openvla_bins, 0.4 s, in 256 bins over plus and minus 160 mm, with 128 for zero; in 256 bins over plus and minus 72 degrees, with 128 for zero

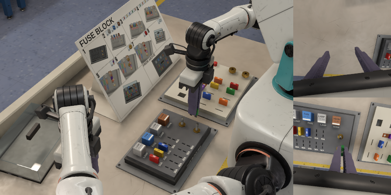R 141 34 1268, 1 75 66, 51 -57 64, 8. L -144 201 992, 1 75 66, 33 -63 70, 80. Base. Camera 953, 0 -75 -66

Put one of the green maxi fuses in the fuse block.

78 167 101 128 128 128 0 128 128 128 128 128 128 160 128 128 128
